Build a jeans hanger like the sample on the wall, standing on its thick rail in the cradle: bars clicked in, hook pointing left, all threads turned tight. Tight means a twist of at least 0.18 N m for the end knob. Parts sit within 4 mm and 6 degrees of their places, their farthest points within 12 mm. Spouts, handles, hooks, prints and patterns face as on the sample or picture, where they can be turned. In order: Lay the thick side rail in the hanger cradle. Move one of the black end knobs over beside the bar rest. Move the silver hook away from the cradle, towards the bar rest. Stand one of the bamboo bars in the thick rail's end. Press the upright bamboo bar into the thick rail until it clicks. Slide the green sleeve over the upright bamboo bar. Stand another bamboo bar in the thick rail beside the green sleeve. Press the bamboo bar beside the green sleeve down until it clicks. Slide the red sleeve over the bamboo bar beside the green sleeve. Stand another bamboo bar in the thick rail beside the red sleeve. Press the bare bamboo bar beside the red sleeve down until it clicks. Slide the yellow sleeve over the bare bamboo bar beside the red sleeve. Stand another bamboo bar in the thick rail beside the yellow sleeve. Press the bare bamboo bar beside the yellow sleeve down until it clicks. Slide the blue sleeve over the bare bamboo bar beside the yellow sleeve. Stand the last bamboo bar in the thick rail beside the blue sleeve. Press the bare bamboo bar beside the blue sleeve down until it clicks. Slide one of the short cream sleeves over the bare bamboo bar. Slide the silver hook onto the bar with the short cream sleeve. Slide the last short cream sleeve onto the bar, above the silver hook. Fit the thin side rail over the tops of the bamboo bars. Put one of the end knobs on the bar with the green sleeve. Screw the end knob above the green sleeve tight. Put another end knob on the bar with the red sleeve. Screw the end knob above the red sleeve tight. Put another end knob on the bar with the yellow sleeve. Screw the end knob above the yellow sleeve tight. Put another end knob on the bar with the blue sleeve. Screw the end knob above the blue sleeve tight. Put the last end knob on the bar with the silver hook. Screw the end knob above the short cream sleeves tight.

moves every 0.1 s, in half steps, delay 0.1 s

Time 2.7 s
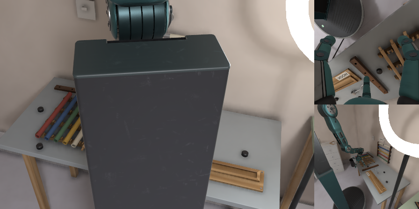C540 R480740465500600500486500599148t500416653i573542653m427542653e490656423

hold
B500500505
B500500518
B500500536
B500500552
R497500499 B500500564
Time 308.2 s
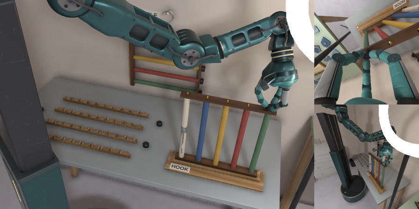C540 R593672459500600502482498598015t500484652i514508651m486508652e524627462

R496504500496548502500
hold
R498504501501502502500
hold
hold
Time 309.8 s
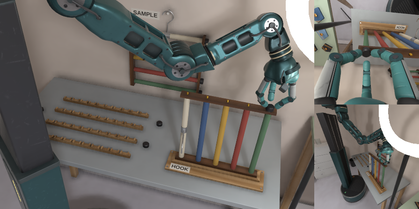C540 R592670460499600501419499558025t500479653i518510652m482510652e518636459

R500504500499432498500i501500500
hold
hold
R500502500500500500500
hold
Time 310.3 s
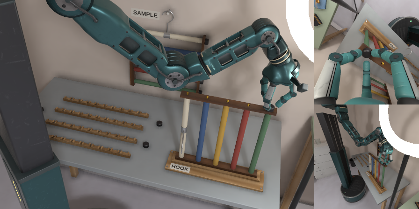C540 R593671460500600500401500512026t500479653i519511652m482511652e515640455

hold
R499508498t500503500i498499500m502499500
R499514498t500505500i496498500m504498500
Rt500505500
R500504500500508500500t500500499i496498500m504498500
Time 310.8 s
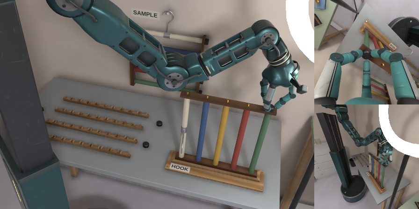C540 R592672459500600500401500512022t500481653i517510652m483510652e515640454

R498502501501544502500t500503498i497498498m504498498
R499504503501584502500t500506497i493496496m507496496
R499504503501606502500t500507498
R499502503498612501500m505497497
R499504503498612501500i495497498
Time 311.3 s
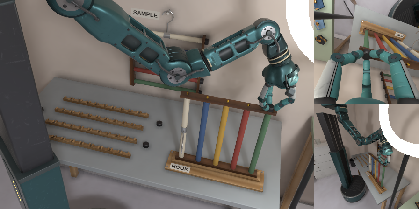C540 R593672459500600501418499557018t500483652i515509652m486508652e517637458

R499504503499612503500
R498504501499612503500
R497502499499606503500
R497502499499568503500
R498502501499528503500
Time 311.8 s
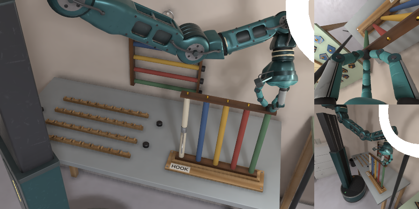C540 R593672459501600501500499600017t500483652i515509652m486508651e528621463

hold
hold
R498492501t500504498i497497498m503498499
R498484501500492500500t500501500i499499500m501499500
R501486502502456499500t500499500i502501500m499500500
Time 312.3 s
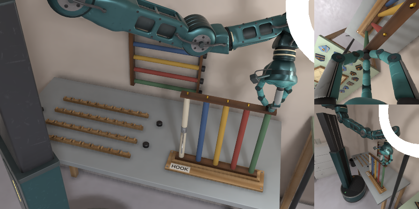C540 R593672459500600500512500599015t500484652i514508651m486508651e530617463

R501494502502416499500t500493501i505503501m495503501
R497498499500394500500i505503501
R497498499499390498500m496502501
R499500498499388498500i502501501
R499502498500388500500
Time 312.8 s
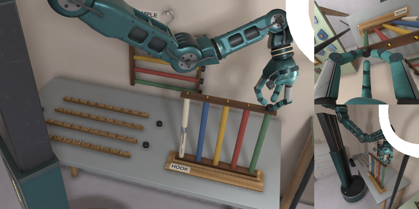C540 R592670460500600501439499579025t500479652i518510652m483510652e519634460

R499504498500388500500
R499506498501396497500
R502506499501434497500
R500502500500474500500
hold
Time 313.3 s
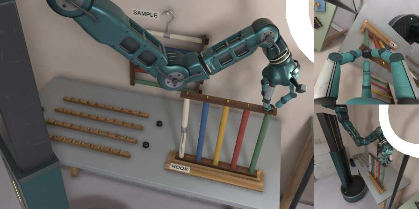C540 R593671459500600501401500513026t500479652i519511652m482510652e515640455

R500500500500500500500
R500500500
hold
R500502500t500502500i498499500m502499500
R500508500t500504500i496498500m504498500
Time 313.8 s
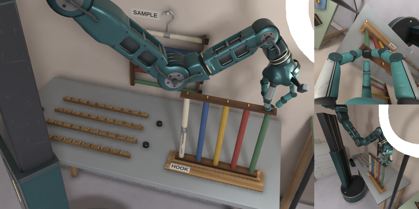C540 R593671459500600500401500512026t500479652i519511652m482510652e515640454

R500512500t500504500i496498500
R498510501t500504500i496497500m504498500
R500504500500508500500t500499500i499500500m500500501
R500504500501544502500t500504498i493496497m506496497
R501506502501584502500t500505497i493496496m507496496
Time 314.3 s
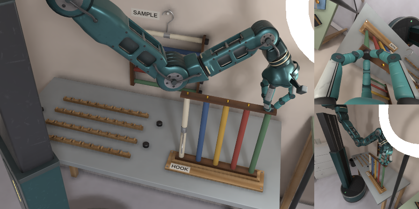C540 R593672459500600501401500517019t500482652i515509653m485509653e515640455

R501504502499606503500t500505498
R501504502498610501500
R501504502498612501500m505497497
R501504502498614501500
R500504500499614503500
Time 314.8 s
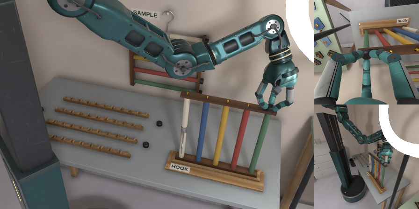C540 R593672459500600501445499584017t500483652i514508652m486508652e521632461

R500502500499606503500
R499502498498568501500
R497502499498528501500
hold
hold
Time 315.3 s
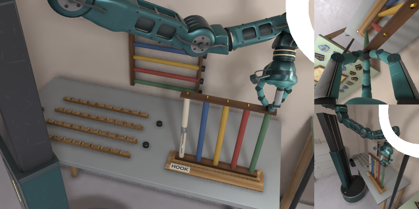C540 R593672459500600500512500599016t500483652i514508652m486508651e530617463

R501492502t500503499i496498499m504497499
R501484502500492500500t500501500i499499500m501499500
R501484502502456499500t500499500i501501500m499500500
R498494501502416499500t500495501i505503501m495503501
R497500499500394500500t500495501i505503501m495503501
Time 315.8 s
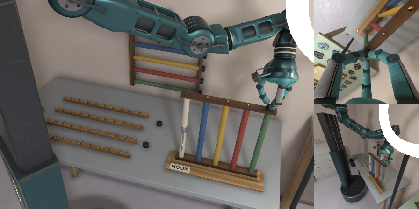C540 R593670460500600501501499600014t500484651i513507651m487507651e529620463

R497500499499388498500i504502501m496502501
R499500498499388498500t500498500
R499500498500390500500m498501500
R502504499500390500500
R501506497499396498500
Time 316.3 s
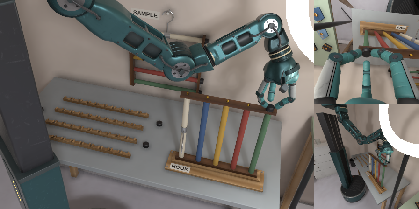C540 R593670460499600501413499550025t500479652i518510652m482510652e517638457

R499506498501432497500
hold
R500500500500496500500
hold
hold
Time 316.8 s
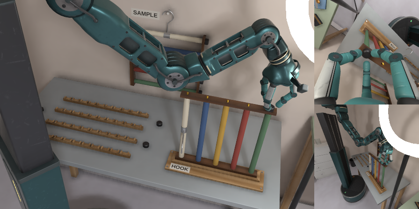C540 R593671459500600500401500512026t500479652i518510652m481511652e515640455

R498508501t500502500i498499500m502499500
R497514499t500504500i496498500m504498500
R497512499t500504500i496497500
R500504500500508500500t500504500i499500500m504498500
R501502502501544502500t500501500i498499500m501500500
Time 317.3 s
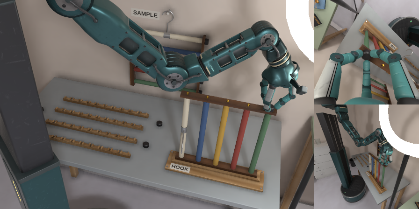C540 R592672459500600500401500512021t500481652i516509653m484509652e514640454

R501504502501584502500t500505497i492495496m507496496
R499504503501606502500
R499502503498610501500t500506498i492495496m507496497
R501502502498612501500m505497498
R500502500498614501500
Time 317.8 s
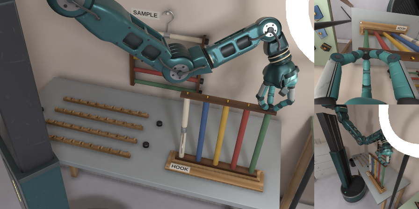C540 R592672459500600501430499571017t500482652i514508652m486508651e519635460

R500504500499614503500
R500504500499604503500
R499502498498568501500
R499502498498528501500
hold
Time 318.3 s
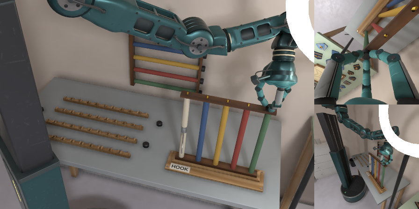C540 R593672459500600500510500600017t500483652i514508652m486508652e530618463

hold
R501492502t500504498i495497497m504498498
R501484502501492502500t500501499i498499499m501499499
R501484502502456499500t500499500i502501500m499500500
R500494500502416499500t500494501i506504501m495503501
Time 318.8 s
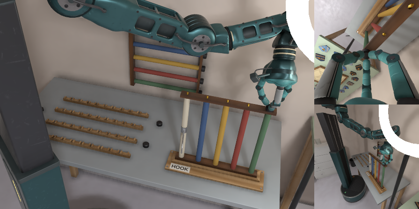C540 R593671459500600500511500599012t500485651i511507650m487507651e530617463

R497500499500394500500i506504501
R498500501500388500500t500496501i504502501m496502501
R497500499499388498500i502501501
R499502498501388497500
R501504497502388499500
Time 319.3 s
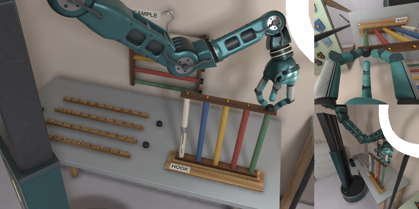C540 R592670460500600500425500566026t500479653i518510652m482510652e518636459

R501506497500396500500
R499504498499434498500
R500502500499474498500
hold
hold
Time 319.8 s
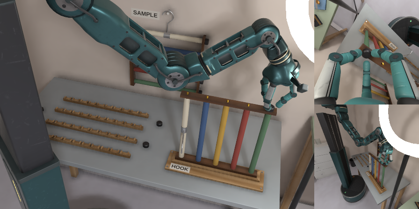C540 R593671459500600500401500512026t500478653i518510652m482510652e515640455

R498508501t500503500i498499500m502499500
R497514499t500506500i496498500m504498500
Ri496498500
R500504500501508502500t500501500i500500501m504498500
R500504500501544502500t500504498i497498498m502499499
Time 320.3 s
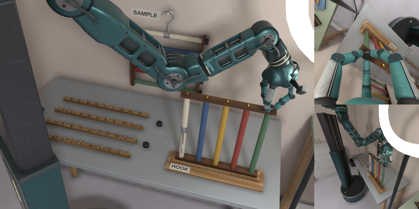C540 R593672459500600500401500512020t500482653i516509653m484509652e514640455

R499504503501582502500t500507497i492495496m506496497
R499504503500606500500
R499504503498612501500i493496497
R498504501499612503500
R498504501499614503500
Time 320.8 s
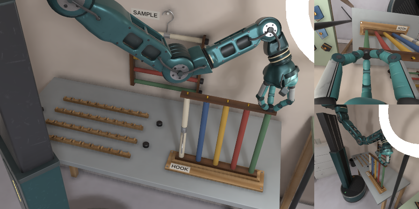C540 R593672459500600501437499578018t500483653i515509652m486508652e521632461

R498504501499614503500
R498504501499606503500
R497504499496570502500
R497504499496530502500
hold
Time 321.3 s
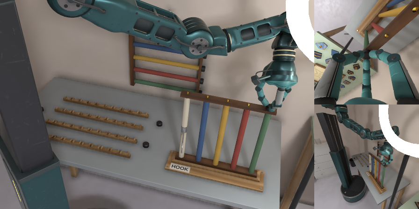C540 R593672459500600500511500599015t500485652i514508651m486508651e530617463

hold
R498494501t500503499i497498498m504498498
R498486501501494502500t500501500i499499500m501499500
R501488502502458499500t500499500i501501500m499500500
R501492502502418499500t500496500i503502500m497502500
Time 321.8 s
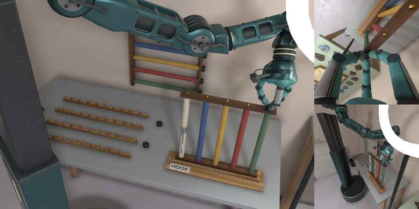C540 R593670459500600501508499600012t500486652i512507651m487507651e529620463

R497498499500394500500t500490501i509505501m492505501
R497498499499388498500t500490501m492505501
R498500496499388498500i506504501
R499502498499390498500
R499510498500390500500
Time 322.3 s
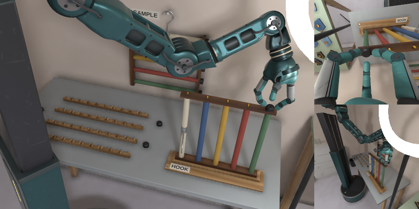C540 R592670459500600501424499565033t500475653i521512652m479512652e518636459

R499518498500396500500
R502514499501432497500
hold
R500502500500496500500
hold
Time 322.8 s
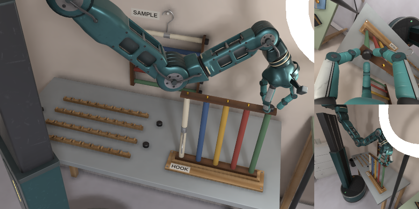C540 R593672459501600501401500512034t500474653i522513652m478513652e515640454

hold
R498504501t500504500i498499500m502499500
R497506499t500506500i496498500m504498500
R497506499t500506500
R500502500500502500500t500506500i496498500m504498500
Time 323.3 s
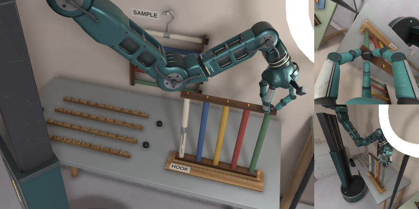C540 R592673459500600500401500512030t500478653i520512652m480512652e514641454

Rt500500499i496498500m504498500
R498500501500502500500i496498500m504498500
R498500501500502500500t500503499i499499500m501499500
R500500500500508500500t500516494i486492492m514492492
R500500500501534502500t500526487i473484481m527484481
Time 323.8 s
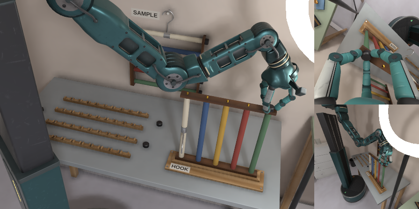C540 R592673459500600500401500514024t500479653i517510653m483510653e514641455

R500500500501558502500t500532480i465480471m534480471
R499500503500546500500t500531481i466480472m533481473
R499498503499520498500i467480473
hold
Rm532481474
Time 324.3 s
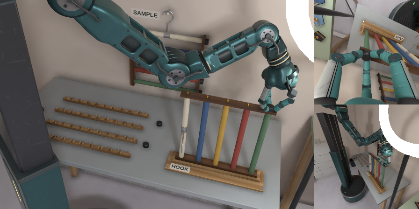C540 R593674460500600501409500542019t500482652i515509651m485508651e515639457

hold
hold
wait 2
R497498499
hold
hold
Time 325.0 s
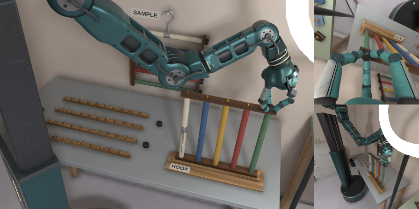C540 R593673459500600501409500542019t500482652i515509651m485509651e515639457

hold
R498498501499536503500
R498498501499566503500
R499498503500554500500
Ri468480473m532480474
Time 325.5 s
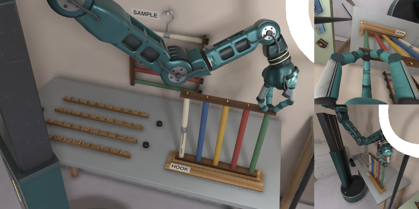C540 R592673459499600501420499560019t500482652i515509651m485508651e517637459

Ri468480473m532480474
R498498501498502501500i468480473m532480474
Ri468480473m532480474
Ri468480474m532480474
Ri468480474m532480474
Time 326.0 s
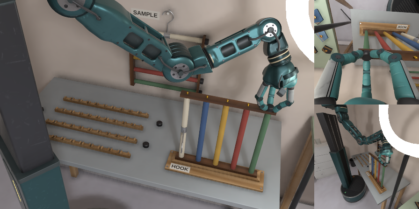C540 R592673459500600500426500568018t500482652i515509651m485508651e518636460

Ri468480474m532480474
R499500498500520500500i468480473m532480474
R499500498500554500500i468480473m532480474
R498498501500562500500i468479474m532480474
R499498503500538500500i468479474m532480474
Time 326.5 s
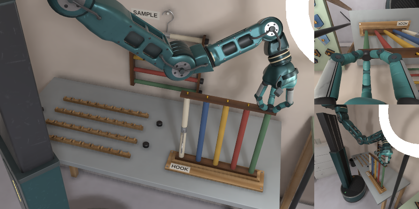C540 R592673459500600501438499578019t500482652i515509651m485509651e519634460

Ri468479474m531480474
Ri468479474m531480475
Ri468479474m531480475
R497500499498520501500i468479474m531480475
R498500501498554501500i468479474m531480475
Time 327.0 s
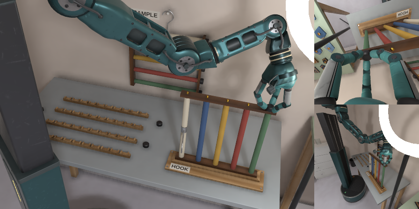C540 R593673460500600501451499587018t500482652i515509651m486508651e521632461

R498500501498562501500i468479474m531480475
R498500501498538501500i468479474m531480475
Rt500528483i470480476m529481477
R498506501501502502500t500522487i476483481m525483481
Rt500518490i481486486m520485485
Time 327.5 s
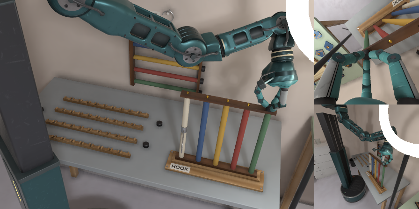C540 R593672459500600500481500598013t500486651i513507650m487508651e525625463

Rt500514493i485488490m516488490
R496506502t500507497i492494496m508494496
Rt500501500i499500500m501500500
Rt500499500i501500500m499500500
Rt500499499i501501499m499501499
Rt500499499i501501499m498501499
Rt500498500i502501500m498501500
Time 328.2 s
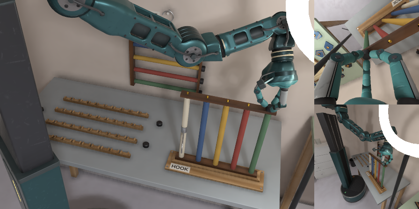C540 R593672459500600500481500598018t500483651i515508650m485509651e525625463

Rt500494500i506504501m494503501
Rt500492501i508505502m493504502
Rt500492502
Rt500496501i502501501
Rt500500501i500500501m499500501
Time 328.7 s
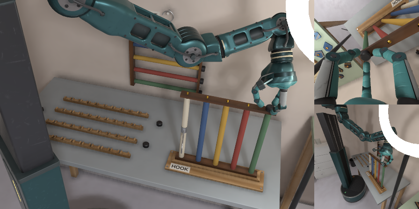C540 R592673460500600500481499598035t500474653i522513652m478513652e525625463

Rt500501500
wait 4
R502500499
hold
hold
hold
R501488502
R501478502500492500500
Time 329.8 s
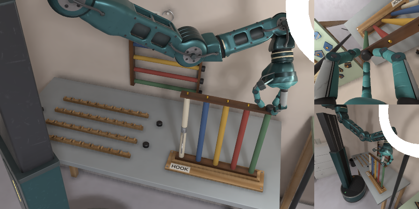C540 R593673459500600501481499598035t500474653i522513652m478513653e526625463

R501480502500454500500
R497494499500410500500
R497500499502386499500
R499500498502382499500
R499508498499382498500
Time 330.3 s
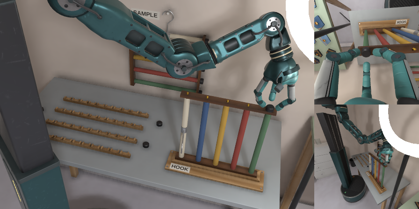C540 R592670460499600501421499561035t500474653i522513652m478513653e518636459

R501518497499390498500
R502516499501428497500
hold
R498500501500494500500
hold
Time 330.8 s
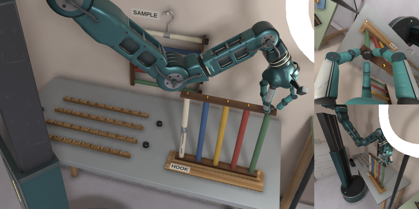C540 R593673460500600501401500512035t500474653i522513652m478513653e515640455

hold
R499504498t500503500i498499500m503498500
R499508498t500505500i496497500m505497500
R497508499500502500500t500505500m505497500
Rt500505500i496497500m505497500
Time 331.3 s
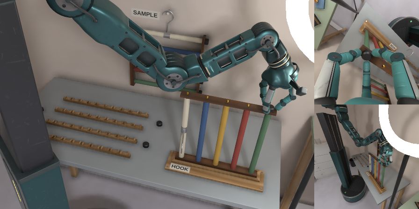C540 R592674459500600500401500512026t500479653i519511653m482510653e514641454

R498500501500502500500t500505500i495497500m505497500
Rt500500499i499500500m505497500
R500500500500502500500t500507497i492496496m508495496
R500500500500508500500t500519491i478487487m521488486
R500500500500534500500t500524488i472484481m527485480
